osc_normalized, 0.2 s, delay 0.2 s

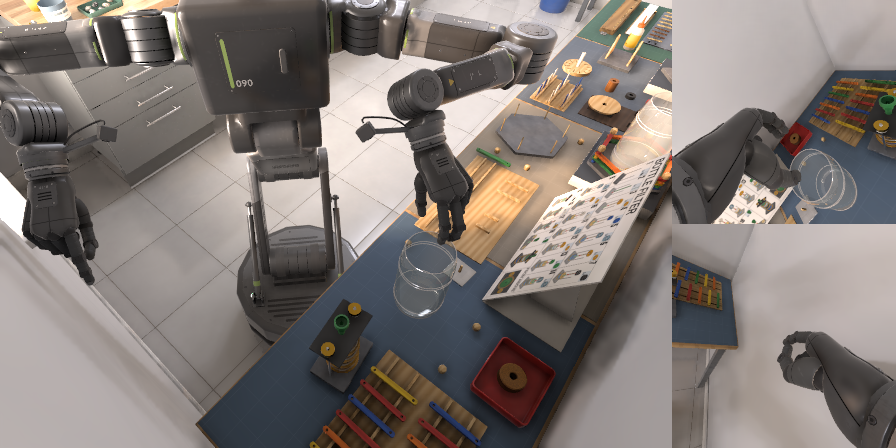R 439 -304 313, 17 2 -98, 97 14 17, 0, tips 32 78 95, 28 110 121, 6 40 64, -10 37 59, -22 37 54. L 436 296 311, 16 5 -99, -93 -32 -17, 61, tips 15 -9 125, 24 -85 125, 7 -84 125, -10 -41 66, -21 -39 60. Base. Camera 865 92 893, -61 4 -79, 9 100 -2

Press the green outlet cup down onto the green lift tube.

done
